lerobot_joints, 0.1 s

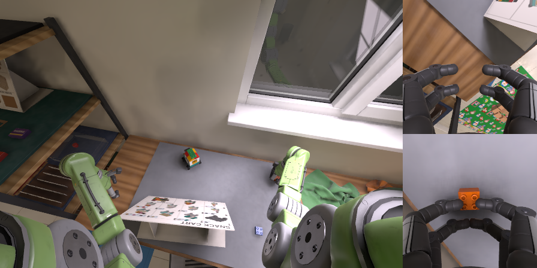R joints 37 3 34 46 152 100 -35, 437 -450 29, 3 4 -100, -84 54 0, 17, tips 18 -17 130, 18 16 130, -18 5 130, -18 -7 130. L joints 35 -30 62 78 54 -140 44, 356 391 181, 0 0 -100, -91 -42 0, 34, tips 19 25 130, 18 -25 131, -18 -25 130, -18 24 130. Torso joints 829. Base. Camera 107 -4 889, 61 -3 -79, -5 -100 0
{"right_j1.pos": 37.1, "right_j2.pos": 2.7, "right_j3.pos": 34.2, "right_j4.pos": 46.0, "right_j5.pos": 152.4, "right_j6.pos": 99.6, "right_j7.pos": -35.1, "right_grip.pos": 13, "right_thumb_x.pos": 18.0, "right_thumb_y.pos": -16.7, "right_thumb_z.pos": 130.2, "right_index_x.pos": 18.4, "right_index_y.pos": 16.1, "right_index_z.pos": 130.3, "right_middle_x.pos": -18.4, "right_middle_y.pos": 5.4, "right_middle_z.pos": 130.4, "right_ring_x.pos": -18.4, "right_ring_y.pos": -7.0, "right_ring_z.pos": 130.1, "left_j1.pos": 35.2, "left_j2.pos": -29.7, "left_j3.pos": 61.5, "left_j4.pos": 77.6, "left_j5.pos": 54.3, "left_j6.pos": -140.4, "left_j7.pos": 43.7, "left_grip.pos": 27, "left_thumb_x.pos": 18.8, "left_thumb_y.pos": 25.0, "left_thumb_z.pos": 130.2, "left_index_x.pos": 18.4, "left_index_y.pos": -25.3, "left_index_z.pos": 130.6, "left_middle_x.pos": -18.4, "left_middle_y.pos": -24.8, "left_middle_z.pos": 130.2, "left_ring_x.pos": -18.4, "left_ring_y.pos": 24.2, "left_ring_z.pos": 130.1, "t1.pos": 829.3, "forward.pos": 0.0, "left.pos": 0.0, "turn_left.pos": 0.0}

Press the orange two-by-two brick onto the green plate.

{"right_j1.pos": 37.1, "right_j2.pos": 2.8, "right_j3.pos": 34.0, "right_j4.pos": 45.8, "right_j5.pos": 152.6, "right_j6.pos": 99.4, "right_j7.pos": -35.0, "right_grip.pos": 1, "right_thumb_x.pos": 18.0, "right_thumb_y.pos": -8.6, "right_thumb_z.pos": 126.3, "right_index_x.pos": 18.4, "right_index_y.pos": 4.1, "right_index_z.pos": 124.3, "right_middle_x.pos": -18.4, "right_middle_y.pos": -5.1, "right_middle_z.pos": 124.1, "right_ring_x.pos": -18.4, "right_ring_y.pos": 2.8, "right_ring_z.pos": 124.2, "left_j1.pos": 35.2, "left_j2.pos": -29.7, "left_j3.pos": 61.5, "left_j4.pos": 77.5, "left_j5.pos": 54.3, "left_j6.pos": -140.4, "left_j7.pos": 43.7, "left_grip.pos": 27, "left_thumb_x.pos": 18.9, "left_thumb_y.pos": 25.4, "left_thumb_z.pos": 130.7, "left_index_x.pos": 18.4, "left_index_y.pos": -25.8, "left_index_z.pos": 130.3, "left_middle_x.pos": -18.4, "left_middle_y.pos": -24.6, "left_middle_z.pos": 130.2, "left_ring_x.pos": -18.4, "left_ring_y.pos": 24.0, "left_ring_z.pos": 130.1, "t1.pos": 829.2, "forward.pos": 0.0, "left.pos": 0.0, "turn_left.pos": 0.0}
